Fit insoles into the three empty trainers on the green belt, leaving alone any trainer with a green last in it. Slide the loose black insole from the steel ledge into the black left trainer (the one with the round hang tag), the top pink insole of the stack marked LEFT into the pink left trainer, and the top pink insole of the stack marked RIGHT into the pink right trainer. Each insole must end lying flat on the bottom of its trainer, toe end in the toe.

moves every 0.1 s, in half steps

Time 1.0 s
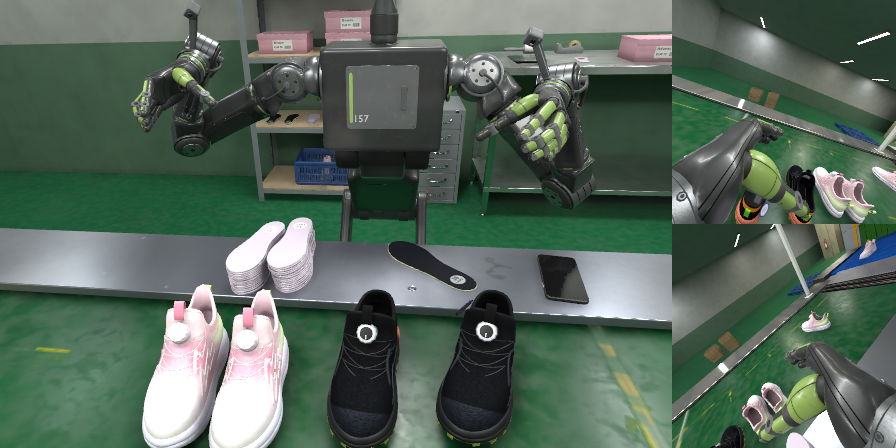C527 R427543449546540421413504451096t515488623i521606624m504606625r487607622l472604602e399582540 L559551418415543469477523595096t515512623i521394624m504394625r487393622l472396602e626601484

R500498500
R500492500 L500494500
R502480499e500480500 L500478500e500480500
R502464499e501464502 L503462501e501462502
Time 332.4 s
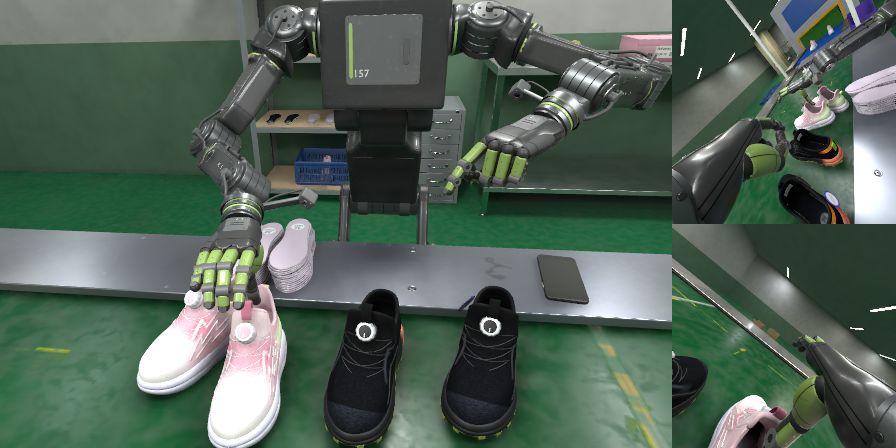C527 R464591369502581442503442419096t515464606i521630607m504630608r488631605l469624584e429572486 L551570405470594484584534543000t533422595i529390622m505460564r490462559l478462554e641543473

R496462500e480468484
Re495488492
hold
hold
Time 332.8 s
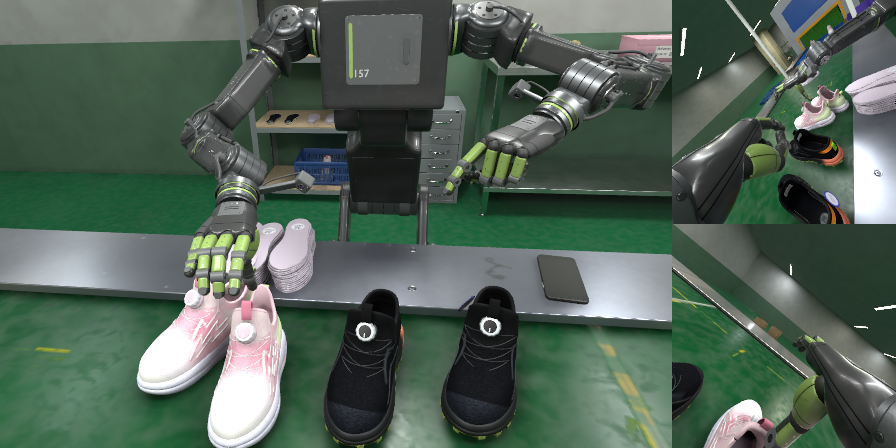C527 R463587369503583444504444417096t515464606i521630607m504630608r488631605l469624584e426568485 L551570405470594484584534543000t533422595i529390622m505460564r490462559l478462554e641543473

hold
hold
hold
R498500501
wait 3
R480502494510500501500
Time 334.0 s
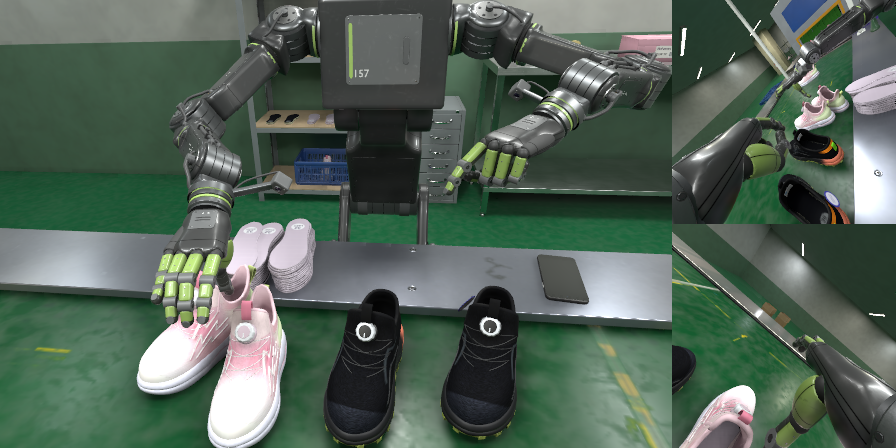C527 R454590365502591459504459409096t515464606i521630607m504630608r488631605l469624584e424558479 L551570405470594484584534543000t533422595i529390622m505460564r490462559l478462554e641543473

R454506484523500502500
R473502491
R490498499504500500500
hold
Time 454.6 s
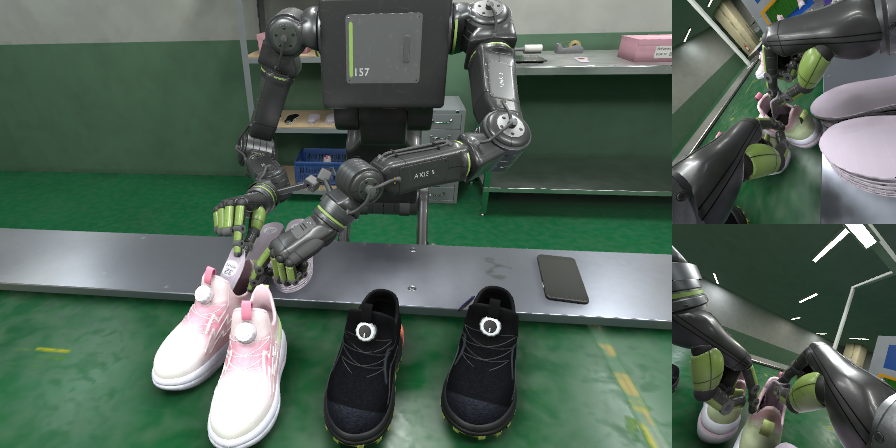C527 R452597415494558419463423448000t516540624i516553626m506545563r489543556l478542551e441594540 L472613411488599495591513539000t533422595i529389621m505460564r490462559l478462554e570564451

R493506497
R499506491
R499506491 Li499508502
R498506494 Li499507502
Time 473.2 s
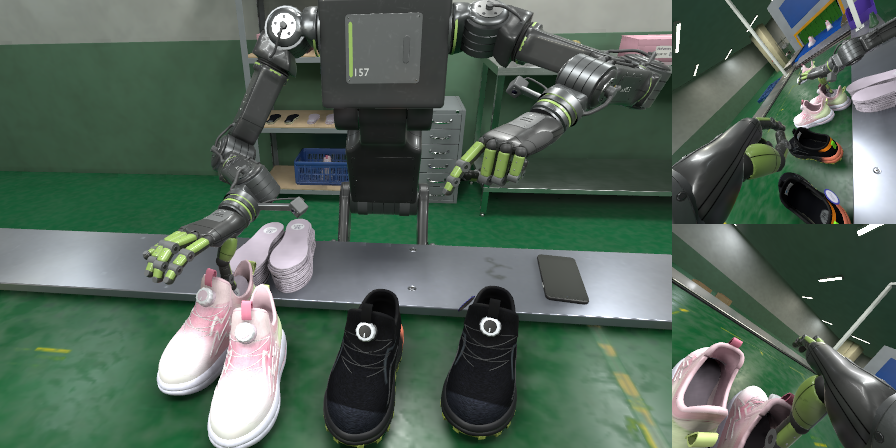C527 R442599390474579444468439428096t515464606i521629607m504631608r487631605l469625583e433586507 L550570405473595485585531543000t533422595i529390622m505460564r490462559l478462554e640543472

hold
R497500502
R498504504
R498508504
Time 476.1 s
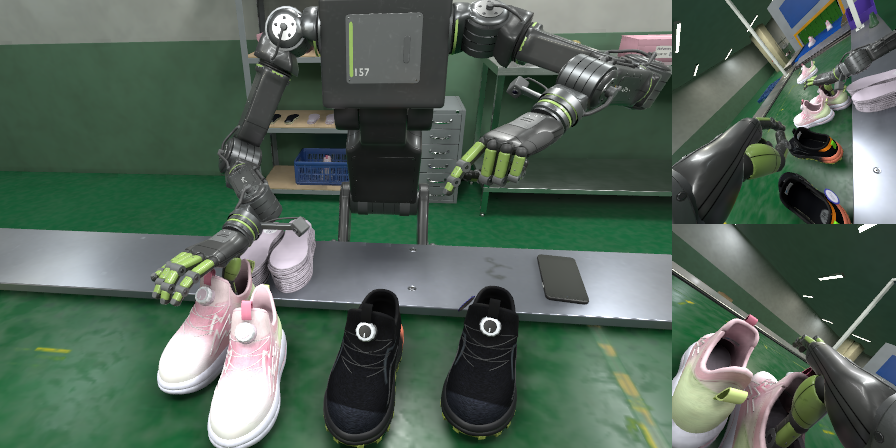C527 R442610392475579444467439428096t515464606i521629607m504631608r487631605l469625583e436589510 L551570405473595485585531543000t533422595i529390622m505460564r490462559l478462554e640543472

R497472502
R499472503e486490497
R499472503t500500501e485490495
R499474503t500501501
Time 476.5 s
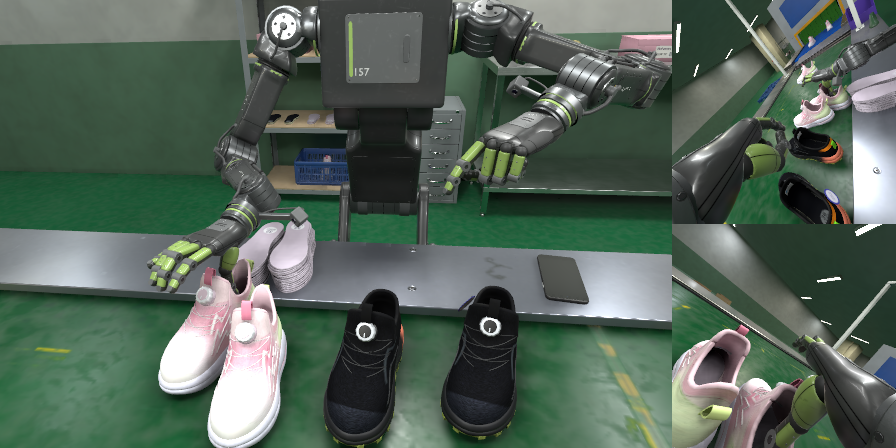C527 R441604392474578443467438429096t515463605i521629607m504631608r487631605l469625583e434587509 L550570405473595485585531543000t533422595i529390622m505460564r490462559l478462554e640542472

R499474503
R498474504
R497474507
R495474508
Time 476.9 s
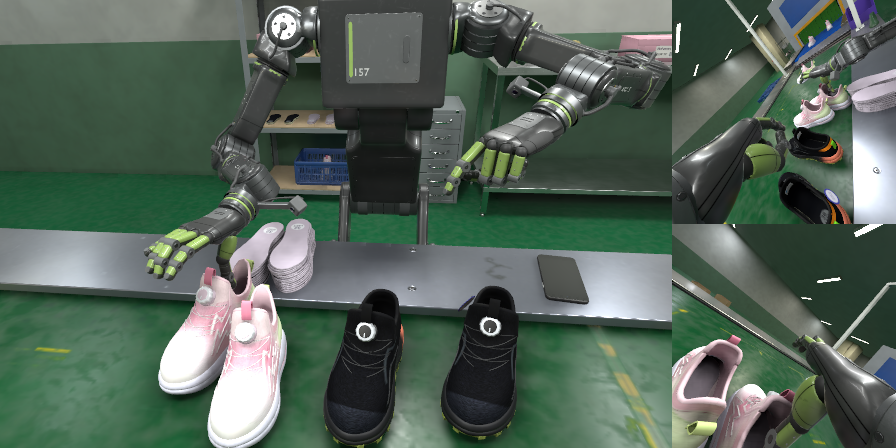C527 R441599392475578443468438429096t515464606i521629607m504631608r487631605l469625583e432587509 L551570405473595485585531543000t533422595i529390622m505460564r490462559l478462554e640542472

R494476506
R496486505
hold
hold
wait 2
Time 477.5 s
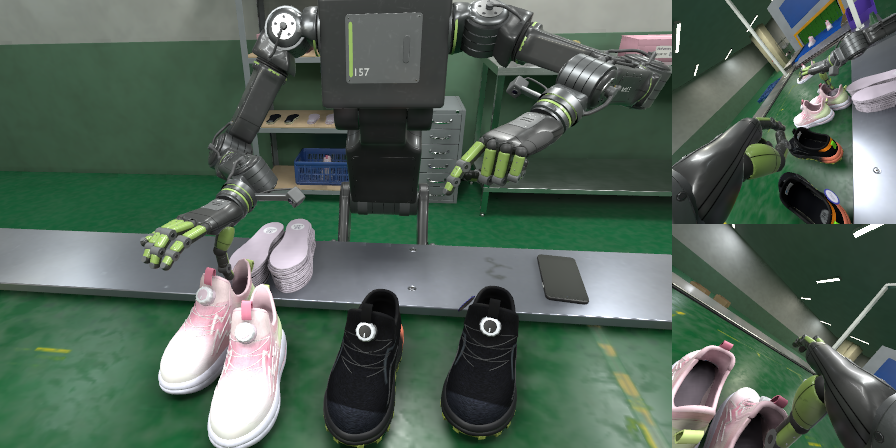C527 R440596393475578443468438429096t515464606i521629607m504631608r487631605l469625583e431586509 L550570405473595485585531543000t533422595i529390622m505460564r490462559l478462554e640542472

R502496499490500499500
R504494495480500498500
R503496493477500498500
R503498493477500498500
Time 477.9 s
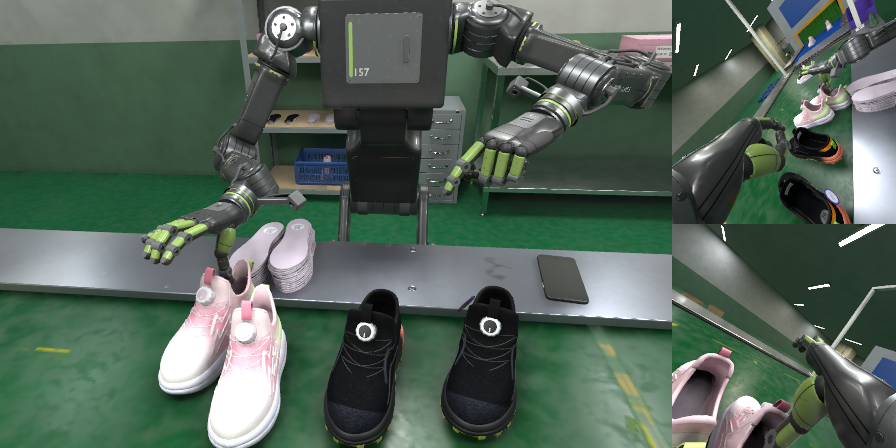C527 R441595392475572435467431436096t515464606i521629607m504631608r487631605l469625583e434588511 L550570405473595485585531543000t533422595i529390622m505460564r490462559l478462554e640542472

R501504494483500499500
R502512496490500499500
R501516497494502499500
R501516497494502499500
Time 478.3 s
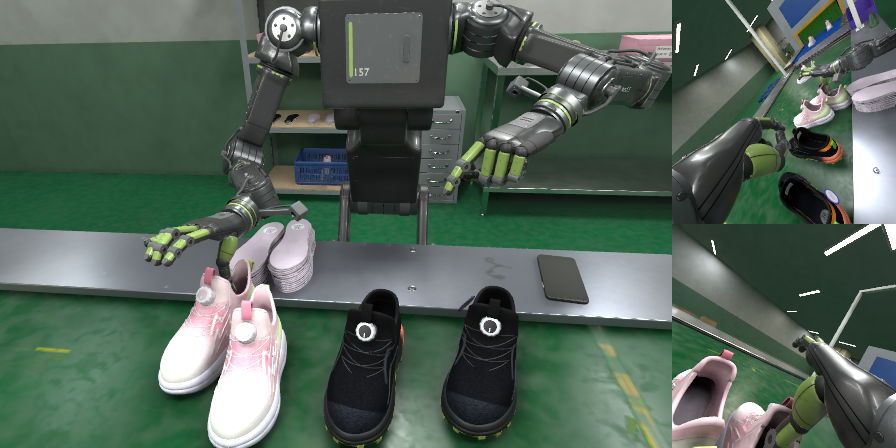C527 R441597390475566429466426443096t515464606i521629607m504631608r487631605l469625583e438591512 L550570405473595485585531543000t533422595i529390622m505460564r490462559l478462554e640542472

hold
hold
R499498503
hold
hold
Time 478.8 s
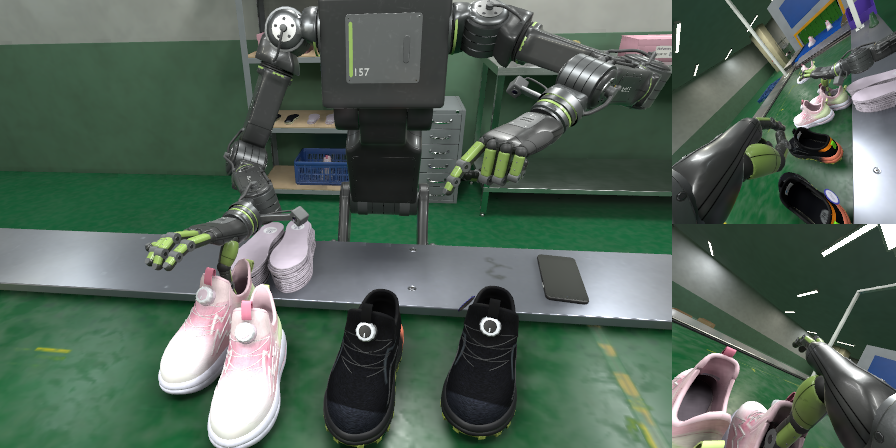C527 R441599390475565428465425444096t515464606i521629607m504631608r487631605l469625583e440591512 L550570405473595485585531543000t533422595i529390622m505460564r490462559l478462554e640542472

R500502500
R500506500
R500508500
R498508501
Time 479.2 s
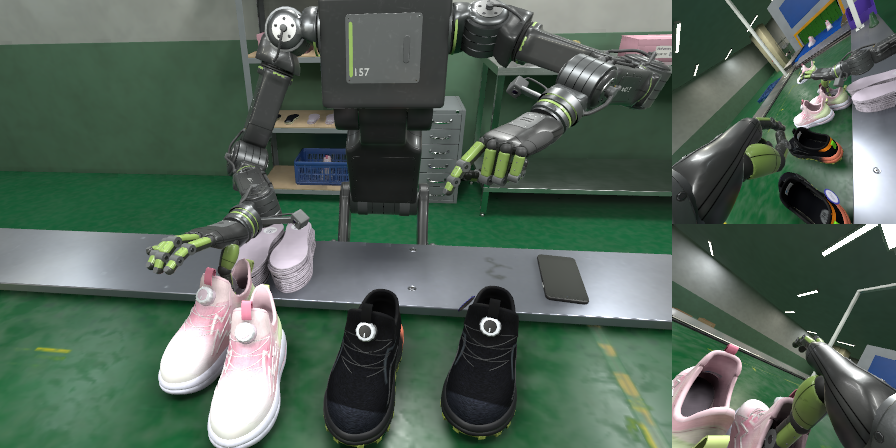C527 R442600389475565428465425444096t515464606i521629607m504631608r487631605l469625583e440591512 L550570405473595485585531543000t533422595i529390622m505460564r490462559l478462554e640542472

R498508501
R500508500
R500510500
R498510501
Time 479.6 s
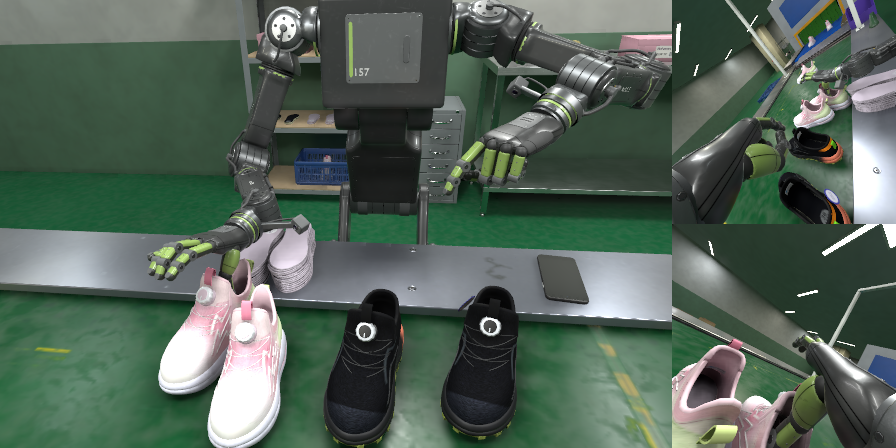C527 R442603389475565428465425444096t515464606i521629607m504631608r487631605l469625583e441592512 L550570405473595485585531543000t533422595i529390622m505460564r490462559l478462554e640542472

R498508501
R500506500
R500508500
R498508501e495498496
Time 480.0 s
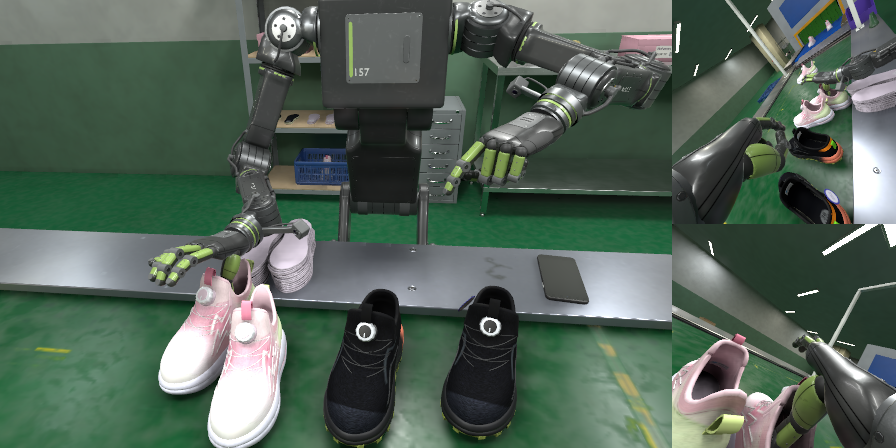C527 R442605389475565428465425444096t515464606i521629607m504631608r487631605l469625583e442592512 L550570405473595485585531543000t533422595i529390622m505460564r490462559l478462554e640542472

R498508501
R497508499
R500508500
R500506500
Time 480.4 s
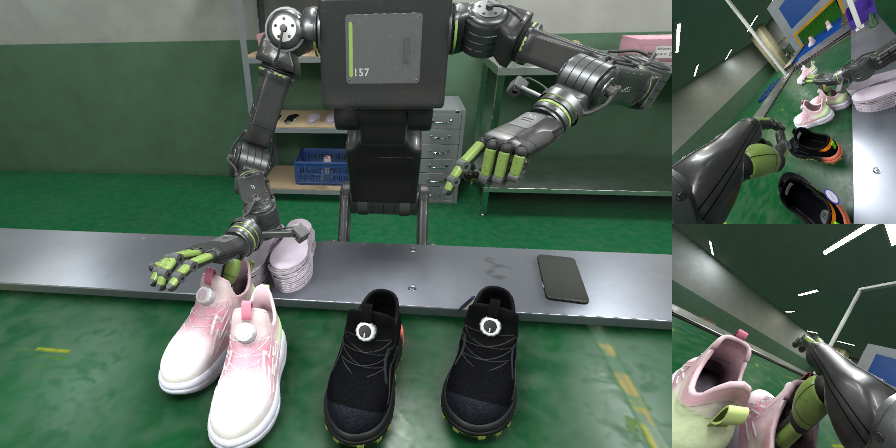C527 R441607388475565428465425444096t515464606i521629607m504631608r487631605l469625583e442592512 L550570405473595485585531543000t533422595i529390622m505460564r490462559l478462554e640543472

hold
R498504501498500501500
R498504501
hold
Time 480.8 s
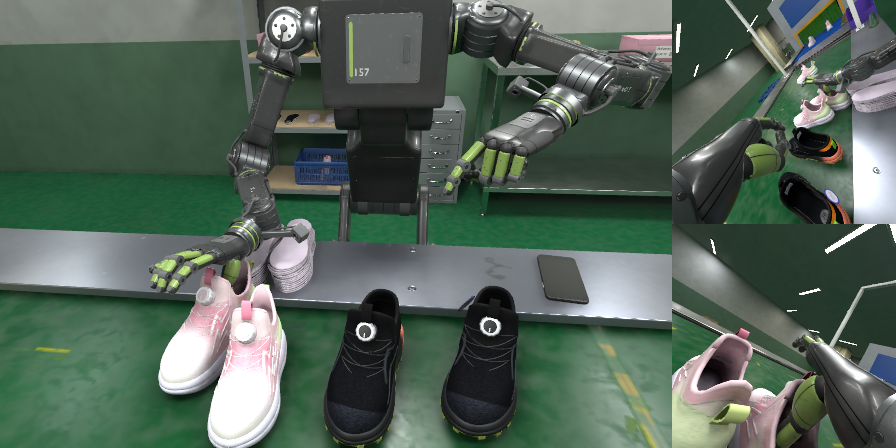C527 R442607388476566429465426443096t515464606i521629607m504631608r487631605l469625583e441592511 L551570405473595485585531543000t533422595i529390622m505460564r490462559l478462554e640543472

R498500501
R499488506499500503500
R496472509502500503500
R497462511506500501500
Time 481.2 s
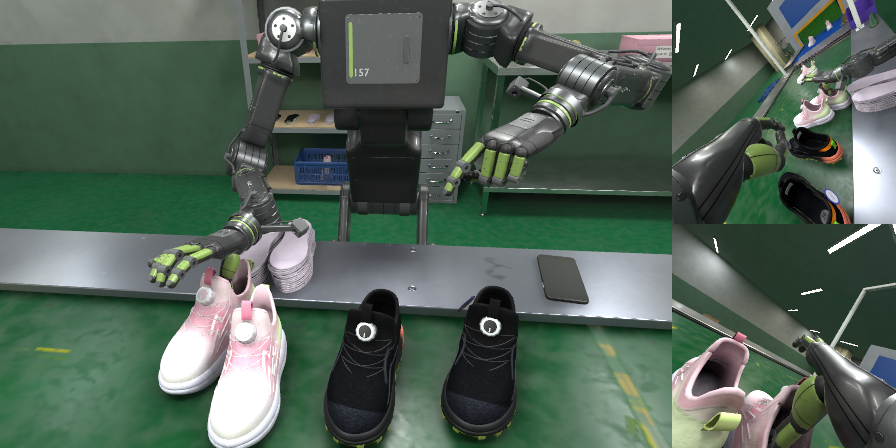C527 R441604389476568430466427441096t515464606i521629607m504631608r487631605l469625583e440591512 L550570405473595485585531543000t533422595i529390622m505460564r490462559l478462554e640543472

R499460513507502500500
R500452512514502500500
R501446509521504499500
R503444508523504499500e474474467
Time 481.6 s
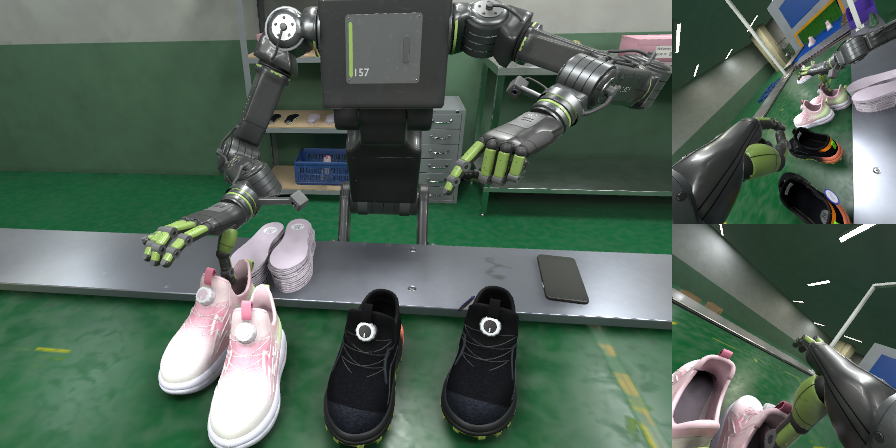C527 R442594392475576440465435433096t515464606i521629607m504631608r487631605l469625583e436589509 L550570405473595485585531543000t533422595i529390622m505460564r490462559l478462554e640543472

R503446508523502499500
R502466506
R500488504504500500500
hold
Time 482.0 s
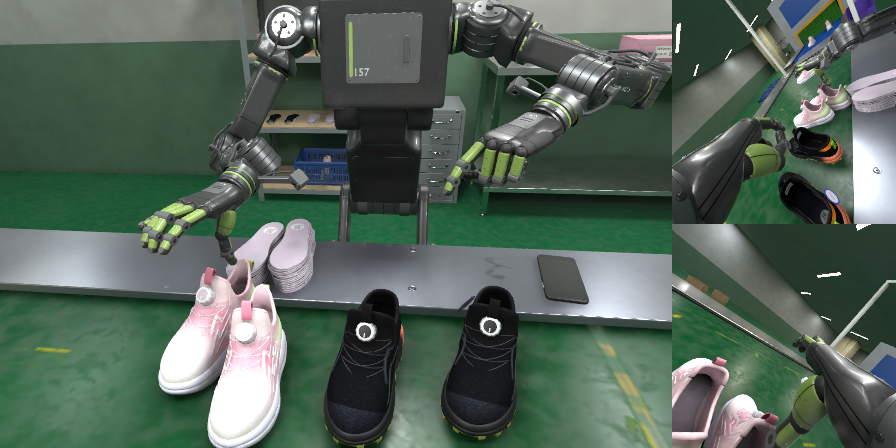C527 R442589393474581447464441428096t515464606i521629607m504631608r487631605l469625583e433585505 L550570405473595485585531543000t533422595i529390622m505460564r490462559l478462554e640542472

hold
R514502534510502494500
R529506565523502488500
R536508576528500487500
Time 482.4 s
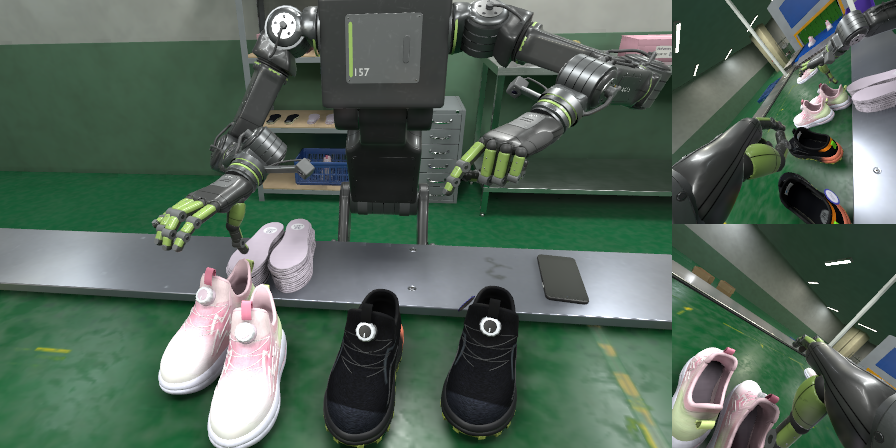C527 R445590399478586454461449424096t515464606i521629607m504631608r487631605l469625583e433586507 L550570405473595485585531543000t533422595i529390622m505460564r490462559l478462554e640542472

R536508576528502487500
R536510576529502486500e505506508
R535510570526500486500e503504505
R521504544518500491500
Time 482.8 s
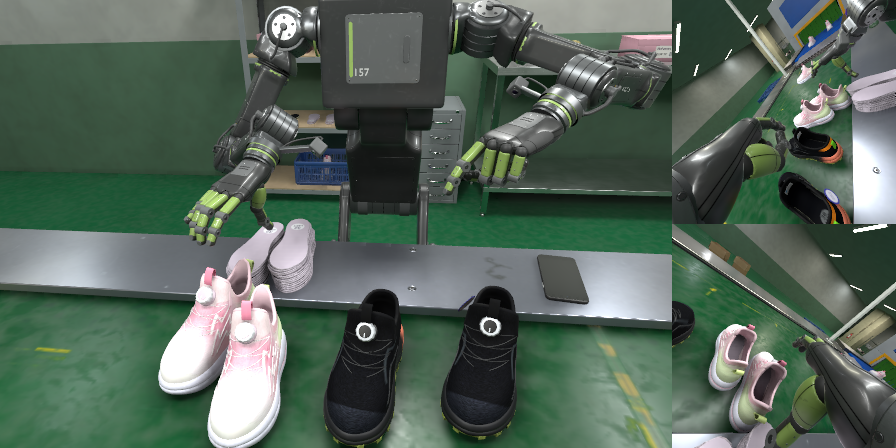C527 R454592417487595473457470415096t515464606i521629607m504631608r487631605l469625583e434588510 L551570405473595485585531543000t533422595i529390622m505460564r490462559l478462554e640543472

R506500517
hold
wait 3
Rt500501501i500499501m500499500
Rt500505505i501494506m501496503r500491505l500499502
